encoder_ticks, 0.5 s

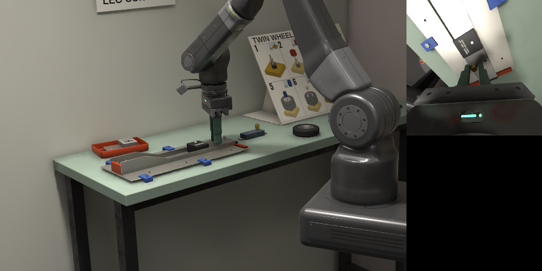R joints 12 39 92 0 49 127, 506 -166 38, -1 0 -100, 66 -75 0, 19. Torso joints 441. Camera -296 1410 535, 45 -85 -27, -89 -46 -5
2189,2494,3094,2043,2608,3492,19,441

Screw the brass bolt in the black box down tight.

2189,2492,3095,2044,2606,2798,19,441
